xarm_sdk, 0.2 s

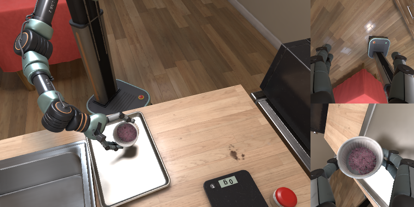R 538 -573 80, 55 49 -68, -13 -75 -65, 80, tips 0 -53 146, 12 45 147, -12 44 147. L 411 360 302, 0 0 -100, 0 -100 0, 126, tips 0 75 145, 12 -74 147, -12 -74 147. Camera 836 -880 763, -30 55 -78, 88 48 -1
right.set_servo_cartesian([537.8, -573.3, 80.1, -136.2, -20.6, -28.6])
right.set_gripper_position(541)
right.move_thumb(0.0, -53.0, 145.6)
right.move_index(11.5, 44.9, 146.5)
right.move_middle(-11.5, 43.7, 146.6)
left.set_servo_cartesian([411.4, 360.5, 302.3, -179.9, 0.1, 0.0])
left.set_gripper_position(850)
left.move_thumb(0.0, 75.2, 145.4)
left.move_index(11.5, -74.1, 146.5)
left.move_middle(-11.5, -74.1, 146.5)

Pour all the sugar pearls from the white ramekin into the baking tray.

right.set_servo_cartesian([542.1, -573.0, 80.7, -134.1, -16.3, -34.6])
right.set_gripper_position(440)
right.move_thumb(0.0, -30.4, 144.7)
right.move_index(11.5, 25.6, 144.6)
right.move_middle(-11.5, 25.3, 144.5)
left.set_servo_cartesian([411.0, 360.6, 302.1, -180.0, 0.1, 0.0])
